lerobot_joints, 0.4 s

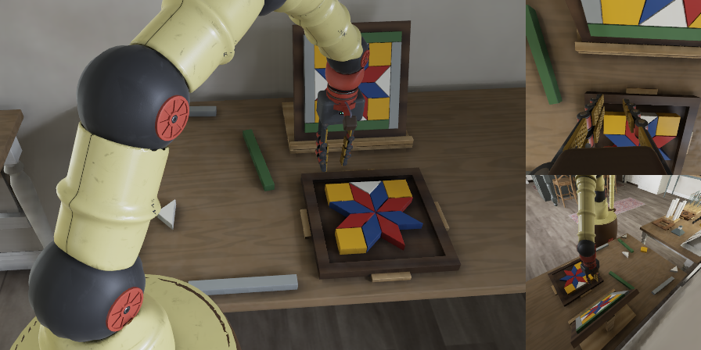R joints 39 32 30 73 0 44 -43, 546 -413 75, 0 0 -100, 8 -100 0, 39. Torso joints 237. Base. Camera -317 -177 870, 72 -6 -70, -8 -100 0
{"j1.pos": 38.7, "j2.pos": 32.5, "j3.pos": 30.1, "j4.pos": 73.2, "j5.pos": -0.1, "j6.pos": 44.1, "j7.pos": -43.1, "grip.pos": 29, "t1.pos": 237.1, "forward.pos": 0.0, "left.pos": 0.0, "turn_left.pos": 0.0}

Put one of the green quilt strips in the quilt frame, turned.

{"j1.pos": 30.3, "j2.pos": 30.6, "j3.pos": 31.1, "j4.pos": 75.4, "j5.pos": 0.0, "j6.pos": 42.7, "j7.pos": -37.8, "grip.pos": 29, "t1.pos": 237.0, "forward.pos": 0.0, "left.pos": -0.1, "turn_left.pos": 0.0}
